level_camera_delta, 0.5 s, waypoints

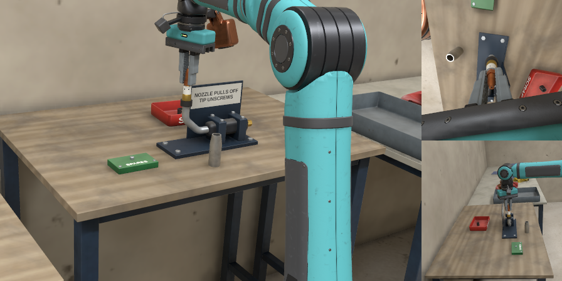R -27 370 1399, 0 100 0, -81 0 58, 14. Camera 1392, 3 35 94, 100 -7 0

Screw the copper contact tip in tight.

R500500500500643500486
